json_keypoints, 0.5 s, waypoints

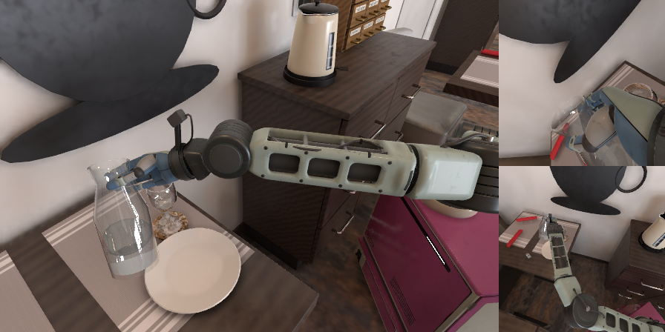R 1181 183 230, 88 47 -12, 36 -80 -47, 49, tips 11 10 104, 17 69 105, 4 74 105, -10 78 102, -23 79 90. Camera 975 587 585, -6 -77 -64, -100 7 1
{"arm": {"points": [1075.3, 127.4, 243.9, 1168.0, 211.2, 245.8, 1193.1, 155.6, 213.2], "thumb": [11.3, 9.6, 104.1], "index": [17.5, 68.8, 105.4], "middle": [3.7, 73.7, 105.1], "ring": [-10.3, 77.6, 102.1], "little": [-23.1, 78.8, 90.4]}}

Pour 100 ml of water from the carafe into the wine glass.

{"arm": {"points": [1000.4, 127.9, 221.4, 1096.8, 203.8, 229.8, 1111.7, 170.0, 190.2], "thumb": [17.5, 49.5, 91.2], "index": [17.5, 46.9, 101.2], "middle": [3.9, 59.8, 103.0], "ring": [-10.2, 70.9, 101.8], "little": [-24.5, 76.5, 91.4]}}
